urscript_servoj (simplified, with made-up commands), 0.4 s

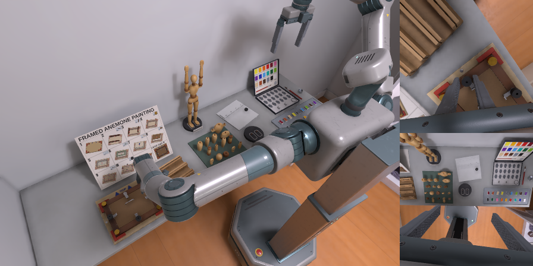R joints 138 18 -93 93 -43 99 -102, 442 -22 601, 0 0 -100, 0 -100 0, 128. L joints 53 99 -87 99 90 -57 -112, 326 702 50, 0 0 -100, -92 38 0, 33. Torso joints 689. Base. Camera -229 780 1132, 56 -33 -76, -46 -89 5
right: servoj([2.4113, 0.3175, -1.6165, 1.6314, -0.7547, 1.7292, -1.7781])
right: rq_move(0)
left: servoj([0.9318, 1.7282, -1.5126, 1.7289, 1.5758, -0.9902, -1.9620])
left: rq_move(189)
set_torso([0.689])
set_base([0.000, 0.000, 0.0000])

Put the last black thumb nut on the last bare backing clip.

right: servoj([2.4107, 0.3177, -1.6169, 1.6326, -0.7552, 1.7283, -1.7777])
left: servoj([0.9397, 1.7326, -1.5113, 1.7311, 1.5788, -1.0003, -0.9577])
set_base([0.000, 0.000, -0.0001])
